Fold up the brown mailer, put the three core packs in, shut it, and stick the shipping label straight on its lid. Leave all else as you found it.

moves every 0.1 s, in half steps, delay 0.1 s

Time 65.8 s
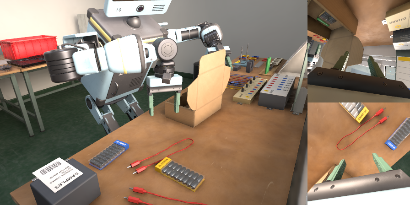C524 R505580415498600493404496474081e430532406 L579567493510557419599500512058e581532614

R518500406504462501500
R519500407503462500500
R519502407503464500504
R519508407504462501500
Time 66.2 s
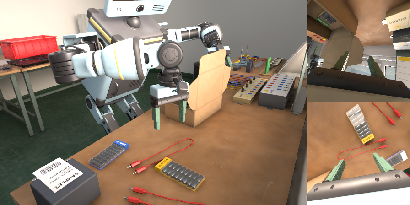C524 R509580392500600497416498445089e433533407 L579567493510557419599500512058e581532614

R518520408504462501500
R517534418503466500500
R516540431503472500500
R509528460500484500500
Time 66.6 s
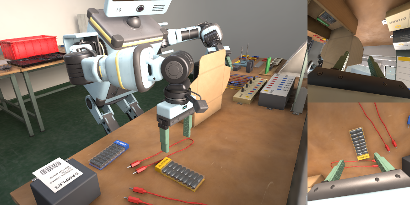C524 R512586373500600500433500426089e443535409 L579567493510557419599500512058e581532614

hold
hold
R501500501
R503508500499500499491
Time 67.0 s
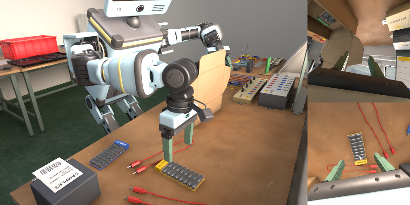C524 R513588370500600500437500423089e447536410 L579567493510557419599500512058e581532614

R503538500495500493500
R500570500489500488485
R500584500491502489500
R501576501494502492496e477528496
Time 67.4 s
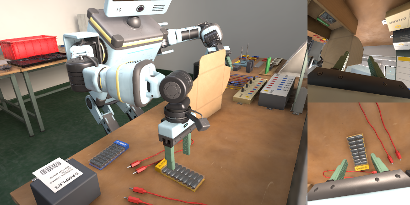C524 R513598370505600494436499423070e443540409 L579567493510557419599500512058e581532614

R501548501
R500518500
hold
R500502500
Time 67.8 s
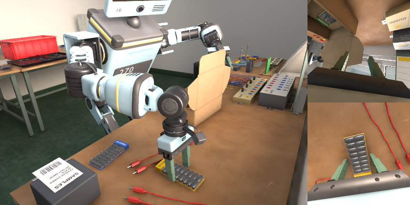C524 R513607370508599493436499424066e440545408 L579567493510557419599500512058e581533614

R500500500500500500487
R500500500
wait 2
R500500500500500500496
R500496500
R500490500
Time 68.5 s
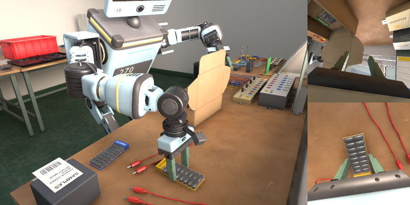C524 R513607370508599493436499424056e440545408 L579567493510557419599500512058e581533614

R500464500
R500436500
R500418500
R500422500
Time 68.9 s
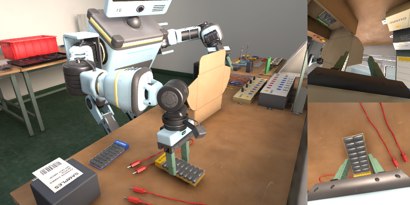C524 R513600370508599493436499424056e440541408 L579567493510557419599500512058e581533614

R500452500
hold
hold
hold
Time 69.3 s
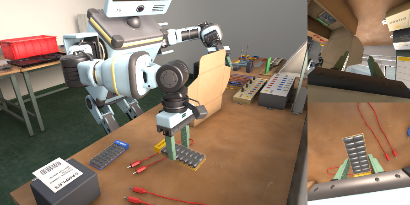C524 R513589370508599493436500423056e440537408 L579567493510557419599500512058e581533614

R495474533500512500500
R488450564500526500500
R483450582499532499500
R481470590500536500500
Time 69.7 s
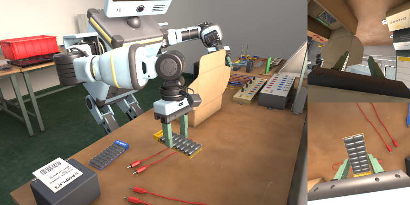C524 R512583379507599492427499432056e436534407 L579567493509557419599500511058e581533614

R481488593500536500500
R482496594500536500500
R482498594500538500500
R481498596500538500500e487490499
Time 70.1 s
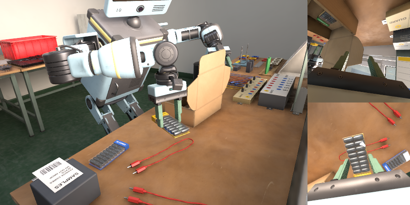C524 R508580399505599490412499453056e429533406 L579567493509557419599500511058e581533614

R480500595501538499500e494488500
R481500593501538499500
R482500594500538500500
R485498594500536500500
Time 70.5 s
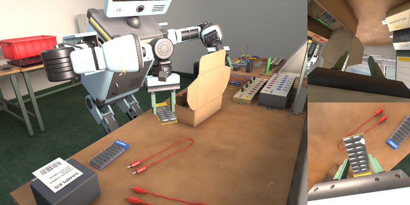C524 R504580419502599489402500480056e428531406 L579567493510557419599500512058e581533614

R494500591500536500500
R505500585500536500500
R522500577500538500500
R541498571501538499500e575488522
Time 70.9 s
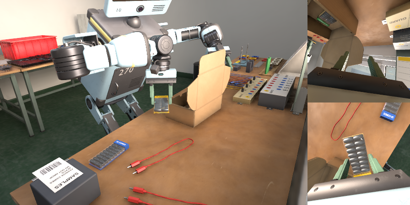C524 R503580438498599489400499507056e435530407 L579567493510557419599500512058e581532614

R557500565500536497500e584488530
R568498562499536499500e587490535
R574498558499536499500e589494542
R575502557501536499500e586496548
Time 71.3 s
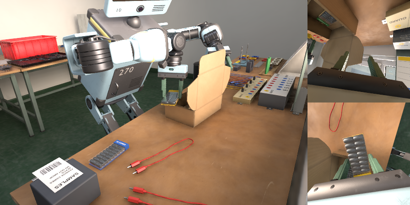C524 R514580450496599490405500531056e452528413 L579567493510557419599500512058e581532614

R577500555500536497500
R577500555499536499500
R574508556499536499500
R569522552500532497500
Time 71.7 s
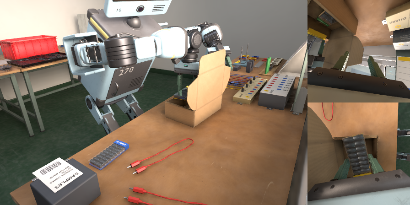C524 R532581464493599491419499558056e471527425 L579567493510557419599500512058e581533614

R544550532500520497500
R519578512500510500500
R504586501
R500576500
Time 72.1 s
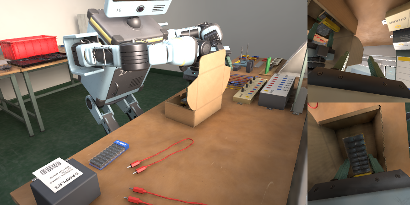C524 R541593470491599493428499569056e480533433 L579567493510557419599500512058e581533614

R500548500
R500520500500498497512
R499504499
R499502499500500500500
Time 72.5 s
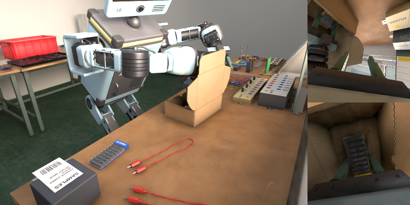C524 R541602470493599493427500568064e481539433 L579567493510557419599500512058e581533614

hold
R500494500
R500460500
R499424499
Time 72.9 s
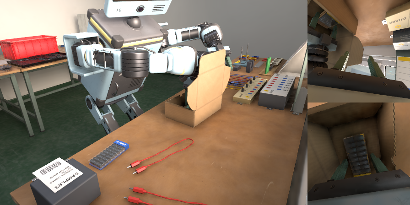C524 R541601470492599493427500569068e480539433 L579567493510557419599500512058e581533614

R491408492
R479414481500500500503
R457444461501498501500
R435478441503496500500e432482441
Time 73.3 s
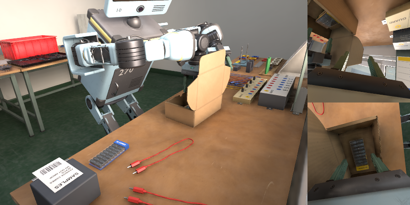C524 R538582467493599493427500568071e478530431 L579567493509557419599500512058e581533614

R421496432503496500500
R420498431501496499505
R423500430503494500500
R423500430503496500500
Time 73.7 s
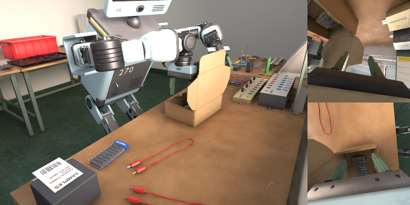C524 R521581453495600494425500566076e461528418 L579567493509557419599500511058e581533614

R423500433503496500500
R423500433503496500504
R423498430503496500500
R423498430503496500500e397500480
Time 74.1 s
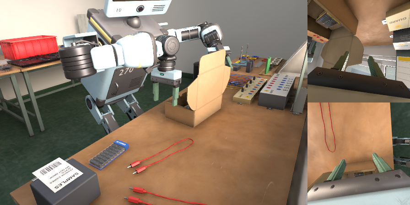C524 R504581438496600496423499563080e440530408 L579567493509557419599500511058e581533614

R421500432503496500500
R423498433503496500504
R424498432503494500500
R423498430501494499503
